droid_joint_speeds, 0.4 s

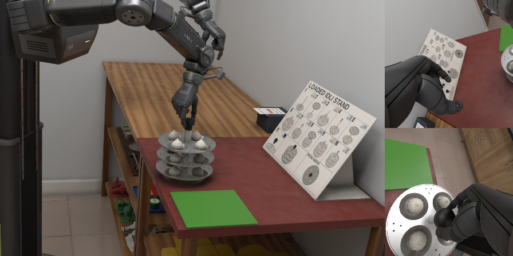R joints 106 1 -131 78 115 -77 172, 511 -34 186, 9 25 -96, -30 -92 -26, 21, tips 12 16 104, 12 62 106, 5 37 54, -9 36 47, -18 35 43. L joints 115 59 -108 119 75 -61 51, 513 191 350, 0 0 -100, -97 26 0, 25, tips 12 -13 104, 13 -65 105, 5 -37 62, -8 -34 56, -18 -33 50. Torso joints 861. Base. Camera 869 -1511 703, -21 92 -33, 96 26 9

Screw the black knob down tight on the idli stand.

[-0.01, 0.00, 0.00, -0.02, 0.00, 0.00, -0.02, 0.00, -0.007, -0.086, -0.003, 0.010, 0.071, -0.005, -0.001, 0.124, 0.109, 0.000, -0.006, 0.015, 0.000, -0.003, 0.015, -0.01, -0.02, 0.00, -0.03, 0.00, 0.00, 0.00, 0.69, 0.000, 0.000, 0.000, 0.000, 0.000, 0.000, 0.000, 0.000, 0.000, 0.000, 0.000, 0.000, 0.000, 0.000, 0.000, 0.000, 0.000, 0.000, 0.000]
